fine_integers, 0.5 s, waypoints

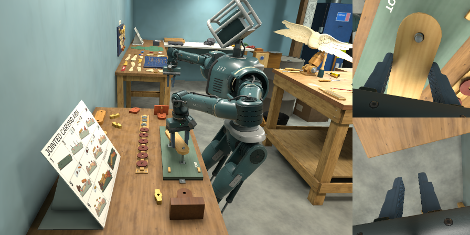R 274 -420 161, 2 0 -100, 99 -11 2, 22. L 343 254 89, -6 -6 -100, 98 17 -7, 50. Base. Camera 583 1257 631, -20 -90 -38, -98 19 6
27351,-41979,16075,23298,20838,251,2200,34337,25426,8941,-20129,-24015,1286,5027,0,0,0

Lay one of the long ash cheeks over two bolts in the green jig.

27310,-42047,16059,23298,20839,250,2201,34103,25267,5341,-20262,-24168,-25,4075,15,5,4
